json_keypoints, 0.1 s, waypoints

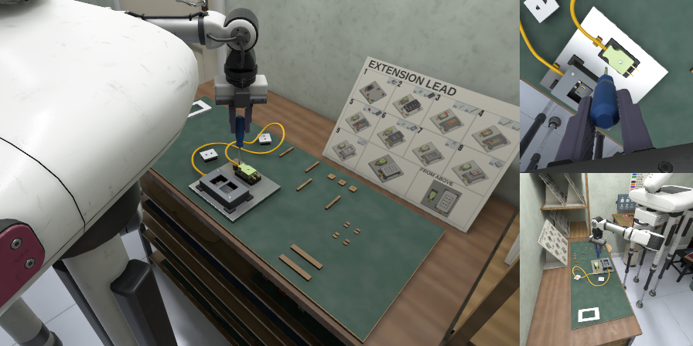R 618 -60 184, 1 3 -100, 49 -87 -2, 22. Base. Camera -12 -348 636, 71 27 -65, 37 -93 2
{"arm": {"points": [616.9, -64.0, 304.4, 607.4, -42.3, 184.9, 628.0, -78.7, 184.0]}, "base": [0.0, 0.0, 0.000]}

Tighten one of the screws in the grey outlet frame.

{"arm": {"points": [614.2, -57.4, 304.4, 600.7, -45.4, 184.7, 628.6, -62.2, 184.3]}, "base": [0.1, 0.0, 0.000]}
